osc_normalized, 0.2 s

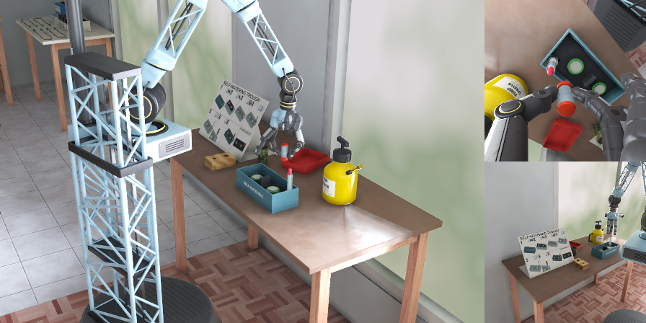R 442 -331 990, -1 5 -100, -43 90 5, 17, tips 0 -21 175, 30 96 176, 0 19 177, -30 102 174. Base. Camera -1076 -1656 1855, 64 65 -41, 71 -70 0

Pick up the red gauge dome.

[-0.017, -0.142, 0.003, -0.004, 0.000, -0.029, 0.97, 0.000, 0.000, 0.000, 0.000, 0.000, 0.000, 0.000, 0.000, 0.000, 0.000, 0.000, 0.000, 0.000, 0.000, 0.000]
